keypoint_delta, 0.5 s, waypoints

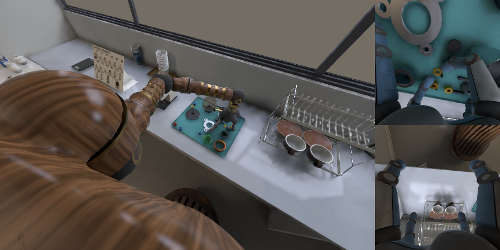R 572 351 -72, 0 100 0, -30 0 95, 195, tips 0 -110 179, 109 0 179, 0 109 179, -109 0 179. L 276 764 526, 0 100 0, -45 0 90, 31, tips 0 25 163, 144 0 159, 0 -25 163, -146 0 158. Base. Camera 1653, 0 82 57, 100 0 0

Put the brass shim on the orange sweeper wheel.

R500500500500500500500501500m500500500r500500500 L500503500502500497498500505t500498501i501500499m500503500r501500501 B500500500
